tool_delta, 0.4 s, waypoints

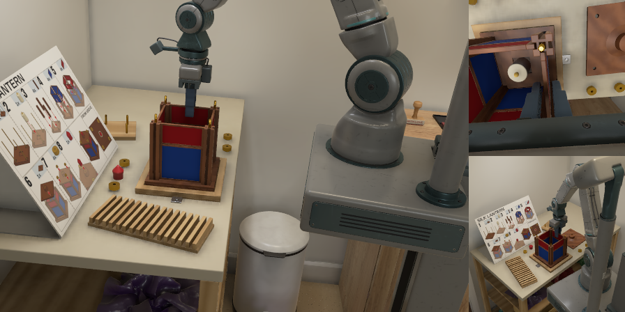R -70 463 1173, -1 100 0, 6 0 100, 15. Base. Camera 619, 4 44 90, 100 -8 0

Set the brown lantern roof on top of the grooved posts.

R500500492500500500504 B500500500
